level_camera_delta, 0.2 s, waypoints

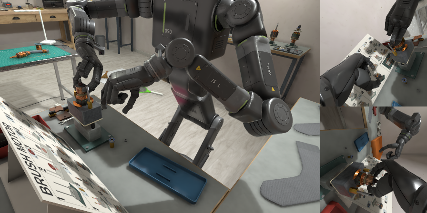R -235 287 568, -34 73 -59, 85 -3 -53, 35, tips 15 22 124, 24 72 126, 7 72 126, -10 40 65, -21 39 58. L -104 285 453, -30 95 -6, 93 31 19, 25, tips 15 -19 124, 15 -75 126, 6 -43 74, -10 -40 66, -21 -39 60. Base. Camera 1303, 3 52 85, 100 -6 0

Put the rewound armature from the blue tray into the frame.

R499498500502507496501t500499501i500500500m500500500r500500500l500500501 L500500500500500500501t500500500i500500500m500500500r500500500l500500500 B500500500
